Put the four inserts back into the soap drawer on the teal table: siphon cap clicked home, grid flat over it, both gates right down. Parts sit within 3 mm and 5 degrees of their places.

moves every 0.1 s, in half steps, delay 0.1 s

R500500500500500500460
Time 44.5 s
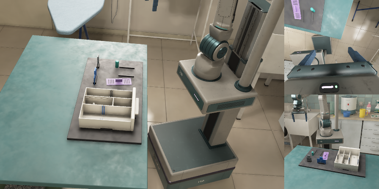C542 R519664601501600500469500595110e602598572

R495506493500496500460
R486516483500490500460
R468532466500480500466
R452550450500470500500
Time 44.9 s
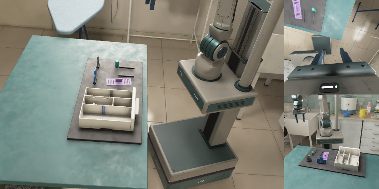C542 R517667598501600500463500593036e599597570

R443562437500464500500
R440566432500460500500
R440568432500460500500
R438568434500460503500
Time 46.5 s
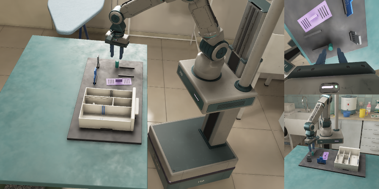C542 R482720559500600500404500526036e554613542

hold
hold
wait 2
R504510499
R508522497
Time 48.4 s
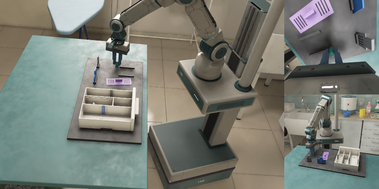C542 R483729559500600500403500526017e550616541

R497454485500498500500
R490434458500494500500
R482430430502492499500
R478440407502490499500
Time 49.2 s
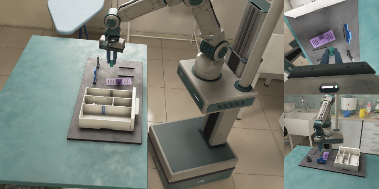C542 R476710530500600501401500516017e556615532

R472488385498490501500e484530457
R472492385498490501500e480534455
R472496385498490501500e476540453
R472502385500490500500
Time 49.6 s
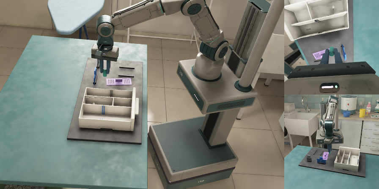C542 R470708507500600501400500509017e553621523

R472508385500492500500
R473516386500490500500
R475526400498492501500
R479536422497492500500
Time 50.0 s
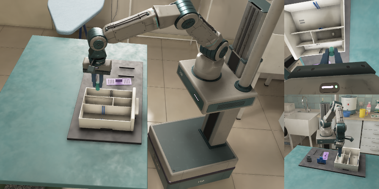C542 R465711485500600501400500503017e546633514

R487538450
R492536479
R499524496
hold
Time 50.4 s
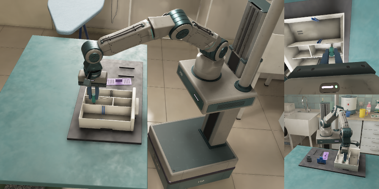C542 R463718478500600500400500501017e543639511

hold
R500500500501498502500
hold
R500500500500500500500
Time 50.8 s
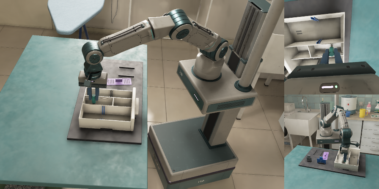C542 R464718478500600501400500500017e543639511

hold
hold
hold
R500506503
R500512503
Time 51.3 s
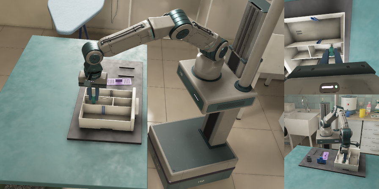C542 R464718478500600500400500501017e543639511

R498518501
R499522498501498502500
R500530500
R500538500
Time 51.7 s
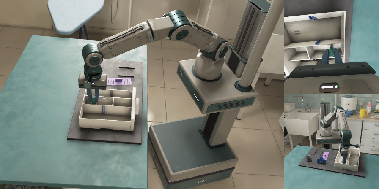C542 R463722478500600501400500500017e542640510

R500534500
R500526500
R500518500
R500518500
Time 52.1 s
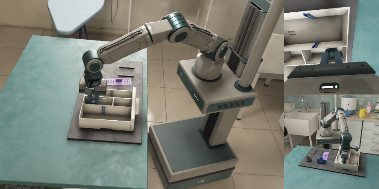C542 R463728478499600501400499500017e541642510

R500518500
Re499510491
hold
hold
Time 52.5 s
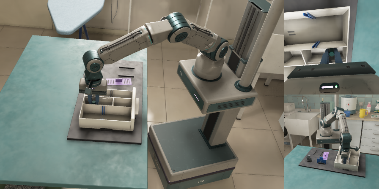C542 R463728478499600501400499500017e542643509

hold
R500506500
R500498500
R500496500
hold
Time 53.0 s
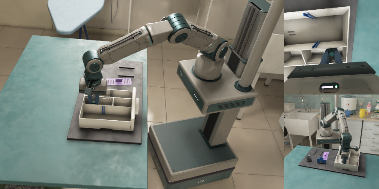C542 R463728478500600501400500500017e542642509

hold
R500498500500500500515
hold
hold
hold
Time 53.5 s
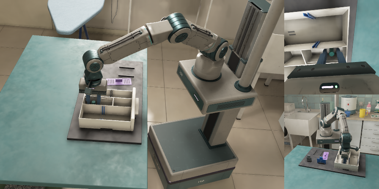C542 R463727478500600501400500500032e542642509

R500490500
R500476500
R500462503500504500500
R501460504500510500500
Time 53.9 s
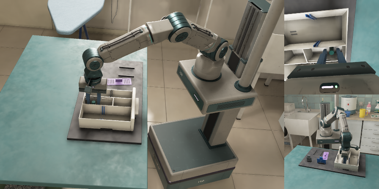C542 R463723478500600501400500500032e542641510

R506460513500520500492
R515462524499530498500
R521466539499538498500
R524472547500540500500
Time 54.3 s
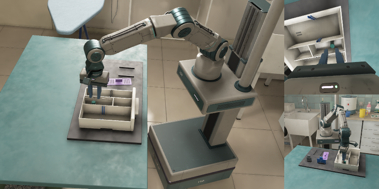C542 R466716483500600500402500519024e546635512

R526482550500540500500
R527488555500540500500e530464508
R525494556500542497500
R527496555500540497500
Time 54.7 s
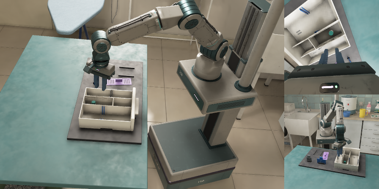C542 R471713493500600500411500546024e552627514

R527498555500540500500
R528500556500540500500
R528502554500540500500
R525506553500542500500
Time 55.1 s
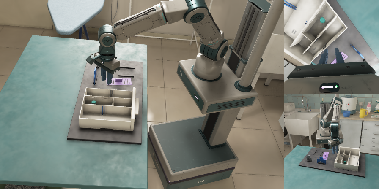C542 R476713504500600500427500569024e557622517

R525506553500542500500
R528508554500540500500
R527510555500540500500
R527512555500540500500e515488504
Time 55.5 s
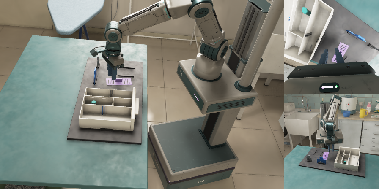C542 R481715515499600500450500586024e561618520

R525514553502540499500
R524518551502540499500
R524522547500538500500
R518526539500534500500
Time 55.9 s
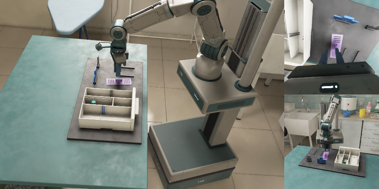C542 R486718525499600500475500597024e563616521

R512526524500524500500
R504524509500512500500
R502518503500504500500
hold
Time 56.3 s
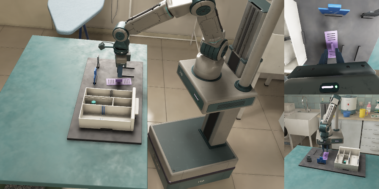C542 R488723529499600500486500599024e562617521

hold
R500500500
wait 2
R498510501
R498522501499500498500
R497536502
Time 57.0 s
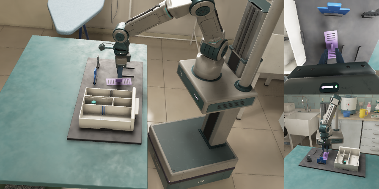C542 R488724529499600500486500599024e561618520

R497542502
R498538501
R500526500
R500512500
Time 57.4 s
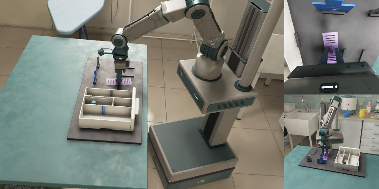C542 R487732529500600500486500599024e557621519

hold
hold
R500500500500500500476
hold
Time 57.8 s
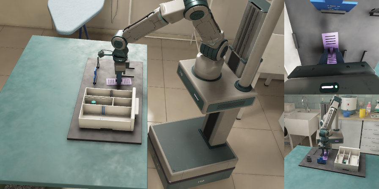C542 R487733529500600500486500599024e557621519

hold
hold
R500496500
R500486500
R498472494e515496494
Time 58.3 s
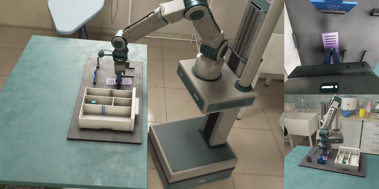C542 R487732529500600500486500599007e557620519

R490456473501502502500e522496487
R479444446504506502500
R471442425505508504500
R466450414505508504500
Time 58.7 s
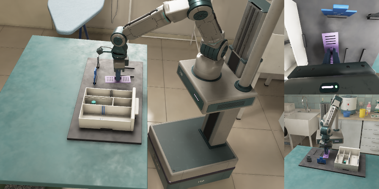C542 R485723522499600501489499599007e562620515

R464458408502508503500
R462462405502508503500
R463466403502508503500
R463470403503508505500
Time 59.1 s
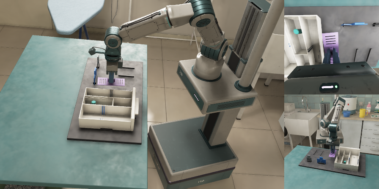C542 R477715503497600504495496600007e561626508

R463478403503506505500e483550458
R463484406503506505500
R469500422502506503500
R477512443501506502500
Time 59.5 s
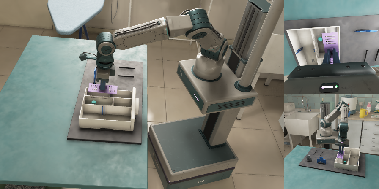C542 R470710484494600507500492600007e557636501

R488522469
R495522489
hold
hold
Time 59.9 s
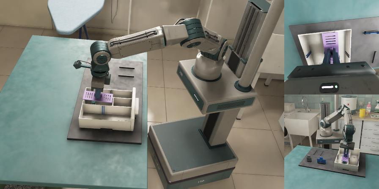C542 R468714479494600508502492600007e555640499

R501500502
hold
R500500500
hold
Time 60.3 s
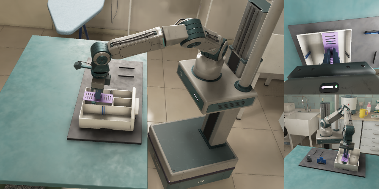C542 R468715479494600508502492600007e555640499

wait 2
R498506501501498502500
R497512502
R498516501
R500516500
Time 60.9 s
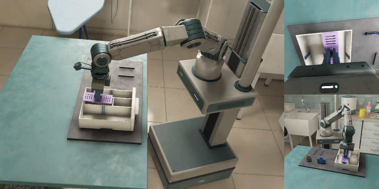C542 R468717479493599508501492600007e555641498

R504510495
R507506493498500501500
R505504494497500500500
R503506498493500497500
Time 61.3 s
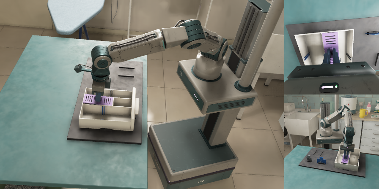C542 R468718478493599507501493600007e555641498

R500510500491500494500
R498510501491500494500
R497508502493500493500
R497506502494500492500
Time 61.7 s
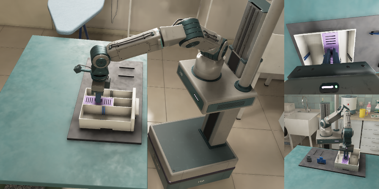C542 R468720478497600502500498600007e553641500

R498504504
hold
hold
R500500500500500500513
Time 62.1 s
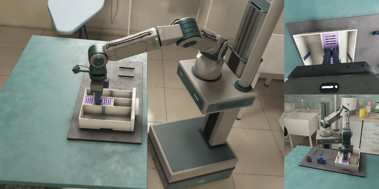C542 R468721478499600500500500600007e551641501

hold
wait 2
R500498500
R501484502
R500470503500498500500
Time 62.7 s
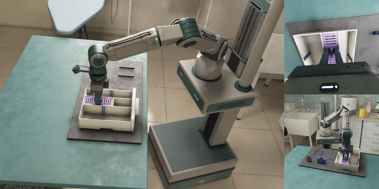C542 R468721478499600500500500600020e551641501

R499464506500490500500
R497470510500482500504
R496474522500472500500
R494476533500464500500e500480517
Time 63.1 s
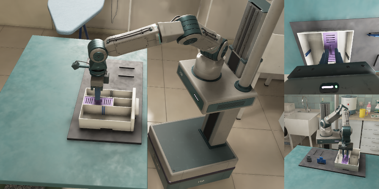C542 R468714480499600500492500600020e551638504

R493478542500462500500e499480520
R492482545500460500500
R494488546500460500500
R492488547500460500500
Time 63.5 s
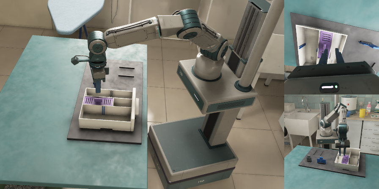C542 R466710488500600500466500594024e551634508

R491490546500460500500
R491492546500460500500
R492494547500460500500
R492494547500462500500
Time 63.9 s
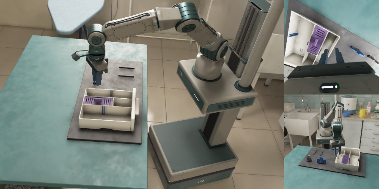C542 R465709497500600500441500581024e549630514

R490496549500462500500
R490496549501460502500
R492496547501460502500
R492496547500460500500
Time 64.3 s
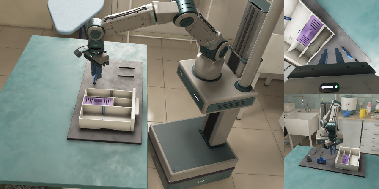C542 R463708507500600500421500562024e548627520

R492500547500460500500e491494521
R492500547500460500500
R492500547501462502500
R492500547500462500500
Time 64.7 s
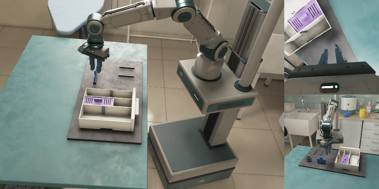C542 R461708516500600499407500538024e546626525

R490504549500460500500
R491506546500460500500
R493508539501466502500
R495510531501472502500
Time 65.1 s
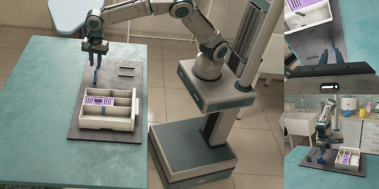C542 R459708525500600499401500511024e544625531

R498514518500482500500
R499518508
hold
hold
